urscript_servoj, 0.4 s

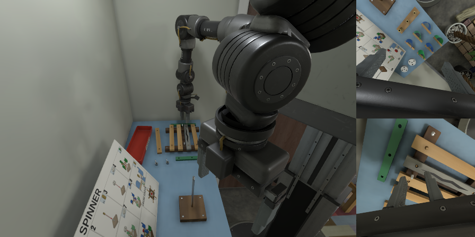R joints -3 96 -87 98 0 -2 82, 73 -663 92, 0 0 -100, -15 99 0, 34. L joints 134 -9 -131 104 -33 32 -157, 457 -9 423, 0 0 -100, 0 100 0, 110. Torso joints 937. Base. Camera 628 102 687, -47 -71 -53, -83 56 -1
servoj([-0.0568, 1.6759, -1.5145, 1.7052, 0.0014, -0.0328, 1.4297]) # right
rq_move(176) # right
servoj([2.3404, -0.1619, -2.2931, 1.8096, -0.5832, 0.5653, -2.7386]) # left
rq_move(0) # left
set_torso([0.937])
set_base([0.000, 0.000, 0.0000])

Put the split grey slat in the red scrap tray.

servoj([-0.0408, 1.6678, -1.4062, 1.8763, -0.1322, -0.2066, 0.8508]) # right
servoj([2.3400, -0.1627, -2.2930, 1.8083, -0.5832, 0.5660, -2.7385]) # left
set_base([0.000, 0.000, -0.0003])
